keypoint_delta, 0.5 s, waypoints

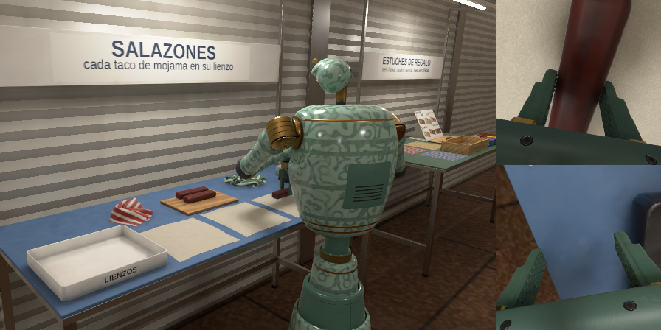R 459 543 1963, 1 100 0, -70 1 72, 72. L 199 595 1907, -1 100 1, 70 1 -71, 44. Base. Camera 643, 1 24 97, 100 -2 0

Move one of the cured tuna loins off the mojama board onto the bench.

R500500500503500496497500503 L505525501497500504504500498
